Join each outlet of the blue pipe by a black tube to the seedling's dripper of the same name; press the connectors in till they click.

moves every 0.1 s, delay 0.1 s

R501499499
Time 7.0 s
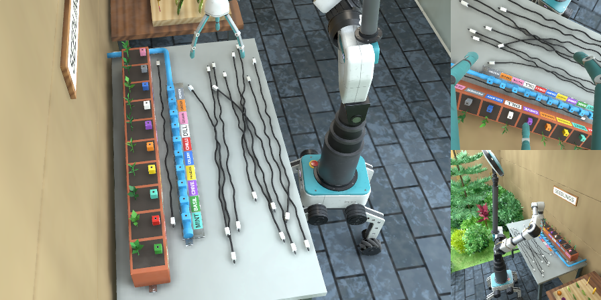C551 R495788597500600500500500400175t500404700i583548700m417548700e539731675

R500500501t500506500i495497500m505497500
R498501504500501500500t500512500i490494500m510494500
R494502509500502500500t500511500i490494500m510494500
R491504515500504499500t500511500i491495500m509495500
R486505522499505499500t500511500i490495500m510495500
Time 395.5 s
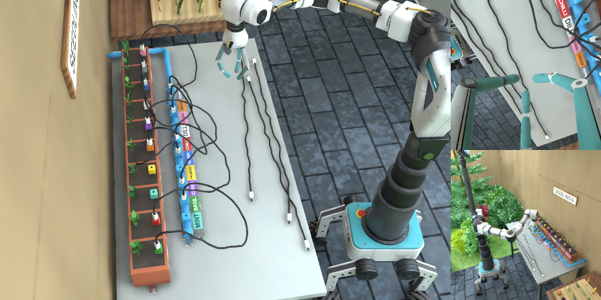C551 R509813589500600499434501575027t500480700i517510699m483510700e584763638

hold
hold
hold
hold
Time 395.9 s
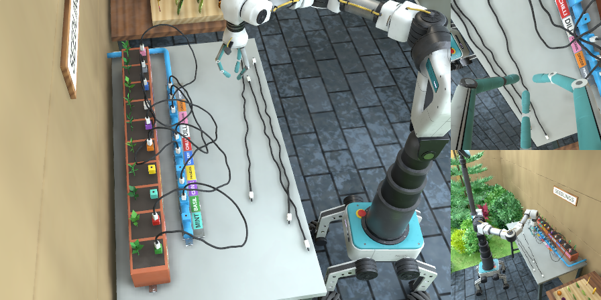C551 R509813589500600499434500575027t500480700i517510699m483510700e584763638

hold
hold
B501500500
B508501500
B522503500
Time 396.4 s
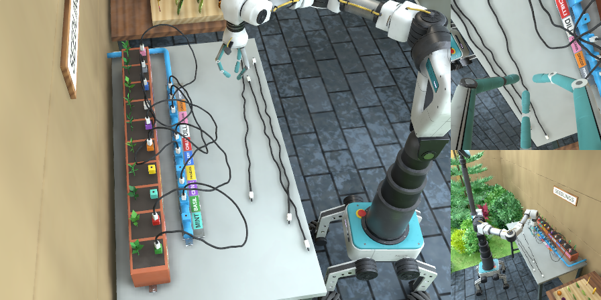C551 R509813589500600499434500575027t500480700i517510699m483510700e584763638

B533504500
B534504500
B524503501
hold
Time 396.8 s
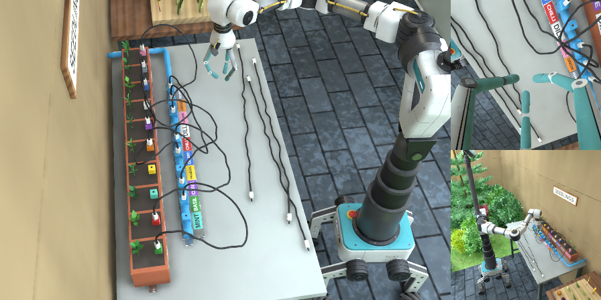C551 R497814587500600499434501575027t500480700i517510699m483510700e572763637

hold
R504498500
hold
hold
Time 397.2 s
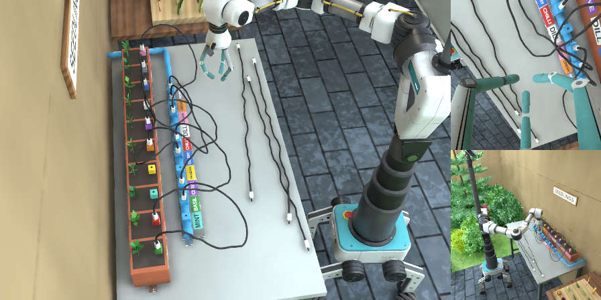C551 R496813587500600499434500575027t500480700i517510699m483510700e570763637

hold
hold
hold
R502498506500498501500e504495506
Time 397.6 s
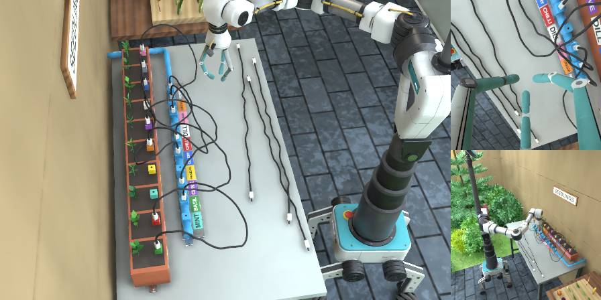C551 R495813587500600499434500575027t500480700i517510699m483510700e570763636

R504496516499496501500e512489515
R507494532498492502500e520491524
R509493545497488502500e526495529
R511493560497484503500e533500534
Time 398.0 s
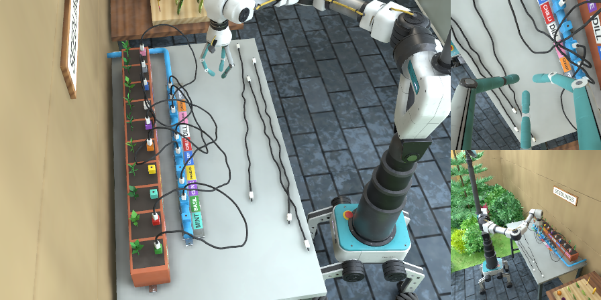C551 R496812592499600499431500572027t500480700i517510699m483510700e573760641

R512494570497481504500e536500535
R513495575498480504500e539499534
R513497576499480504500
R513498576500480503500
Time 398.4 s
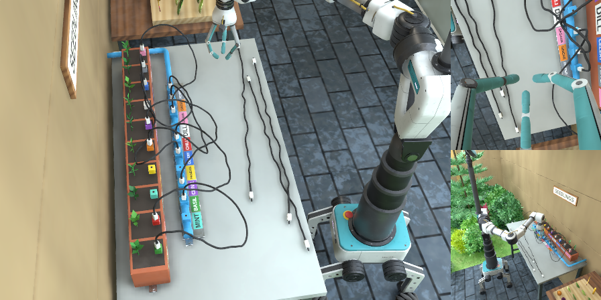C551 R499811615496600494417500556027t500480700i517510699m483510700e586760653

R513499576501480502500
R513501576502480502500
R513504574503480502500
R512511572504480501500
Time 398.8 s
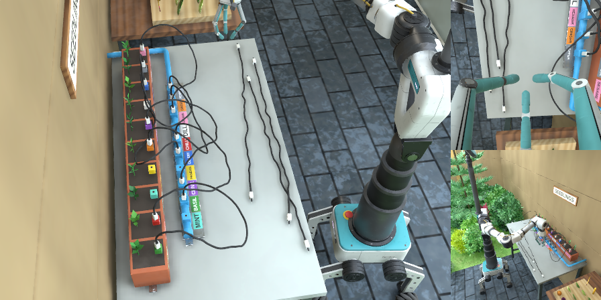C551 R503811642494600493406497534027t500480700i517510699m483510700e597760661

R511518570504481500500e510503505
R510528567504482499500e507503503
R510536564504483499500
R510544559504483498500
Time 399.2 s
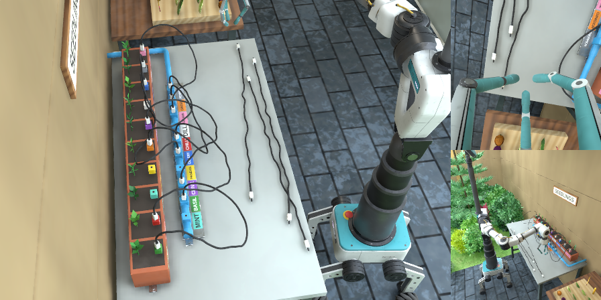C551 R507817668495600495401496511027t500480700i517510699m483510700e601761663

R509548554504484498500
R508553544504485498500
R506556533503488498500
R504553521503491499500
